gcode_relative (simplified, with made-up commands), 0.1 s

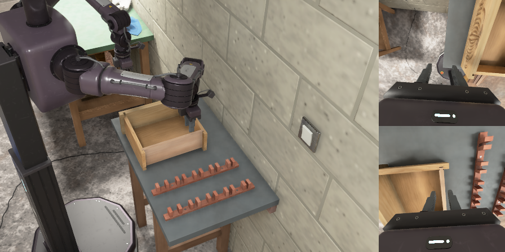R 469 -259 148, -1 1 -100, -22 -98 0, 30. L 399 122 196, 0 0 -100, -22 -98 0, 50. Base. Camera -290 -1264 1286, 45 59 -67, 80 -60 0

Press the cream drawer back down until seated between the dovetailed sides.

T1 G91 G1 X7.8 Y3.0 Z-9.1
T2 G91 G1 X0.0 Y0.4 Z-0.1
